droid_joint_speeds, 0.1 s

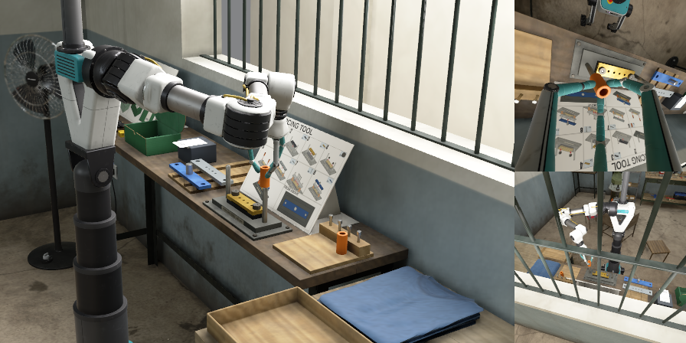R joints 48 80 -53 134 89 -74 -17, 430 -272 193, 10 32 -94, 35 88 33, 24, tips 0 -17 198, 17 11 199, -16 10 199. Torso joints 477. Base. Camera -883 -1799 916, 60 72 -34, 77 -64 1

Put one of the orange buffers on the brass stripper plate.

[-0.07, 0.00, -0.05, -0.02, -0.08, 0.08, -0.03, 0.95, 0.000, 0.000, 0.000, 0.000, 0.000, 0.000, 0.000, 0.000, 0.000, 0.000, 0.000, 0.000, 0.00]
